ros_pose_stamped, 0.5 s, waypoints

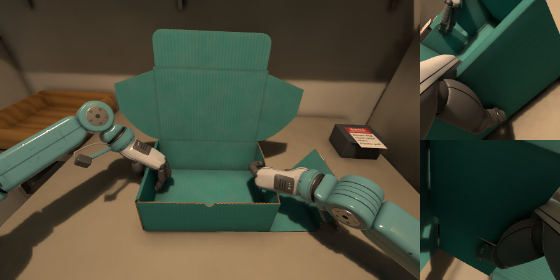R 569 -142 81, 91 -1 -41, 3 100 3, 0, tips 17 40 125, 21 51 125, 4 53 124. L 545 148 44, 0 1 -100, 0 100 1, 3, tips 16 -36 124, 23 -54 124, 3 -54 124. Base. Head 0 36. Camera 182 0 451, 81 0 -58, 0 -100 0
right_pose: {position: {x: 0.5690, y: -0.1418, z: 0.0813}, orientation: {x: 0.020, y: 0.839, z: 0.007, w: 0.544}}
right_gripper: {position: 0.0000}
right_thumb: {thumb_x: 0.0167, thumb_y: 0.0400, thumb_z: 0.1245}
right_index: {index_x: 0.0214, index_y: 0.0515, index_z: 0.1253}
right_middle: {middle_x: 0.0041, middle_y: 0.0526, middle_z: 0.1243}
left_pose: {position: {x: 0.5455, y: 0.1479, z: 0.0439}, orientation: {x: -0.002, y: 1.000, z: 0.007, w: 0.001}}
left_gripper: {position: 0.0034}
left_thumb: {thumb_x: 0.0163, thumb_y: -0.0356, thumb_z: 0.1243}
left_index: {index_x: 0.0229, index_y: -0.0536, index_z: 0.1242}
left_middle: {middle_x: 0.0034, middle_y: -0.0542, middle_z: 0.1242}
base: {forward: 0.0000, left: 0.0000, turn_left: 0.000}
head: {pan: -0.001, tilt: 0.622}

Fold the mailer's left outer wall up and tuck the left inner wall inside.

right_pose: {position: {x: 0.5700, y: -0.1426, z: 0.0785}, orientation: {x: 0.020, y: 0.837, z: 0.007, w: 0.548}}
right_thumb: {thumb_x: 0.0197, thumb_y: 0.0723, thumb_z: 0.1082}
right_index: {index_x: 0.0189, index_y: 0.0308, index_z: 0.1147}
right_middle: {middle_x: 0.0047, middle_y: 0.0444, middle_z: 0.1202}
left_pose: {position: {x: 0.5455, y: 0.1475, z: 0.0483}, orientation: {x: -0.001, y: 1.000, z: -0.004, w: -0.001}}
left_gripper: {position: 0.0006}
left_thumb: {thumb_x: 0.0198, thumb_y: -0.0680, thumb_z: 0.1081}
left_index: {index_x: 0.0194, index_y: -0.0366, index_z: 0.1153}
left_middle: {middle_x: 0.0045, middle_y: -0.0470, middle_z: 0.1203}
base: {forward: -0.0002, left: -0.0001, turn_left: 0.000}
head: {pan: -0.001, tilt: 0.624}
